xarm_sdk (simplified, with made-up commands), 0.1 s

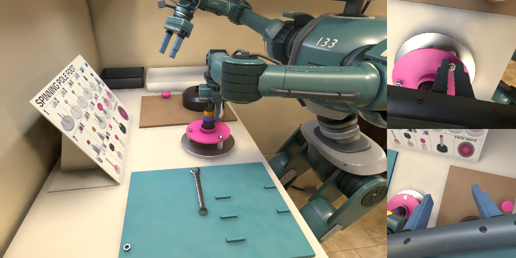R 474 -303 273, 46 21 -86, 43 -90 1, 66. L 326 -151 72, 0 0 -100, -99 11 0, 12. Base. Camera 517 580 477, -14 -85 -52, -99 16 0
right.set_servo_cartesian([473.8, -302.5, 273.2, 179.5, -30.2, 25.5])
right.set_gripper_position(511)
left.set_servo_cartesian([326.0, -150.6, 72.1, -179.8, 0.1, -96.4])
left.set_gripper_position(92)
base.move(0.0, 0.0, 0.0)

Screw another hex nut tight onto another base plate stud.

right.set_servo_cartesian([474.0, -302.6, 273.0, 179.5, -30.2, 25.4])
left.set_servo_cartesian([326.7, -150.6, 72.2, -179.7, 0.1, -79.3])
left.set_gripper_position(208)
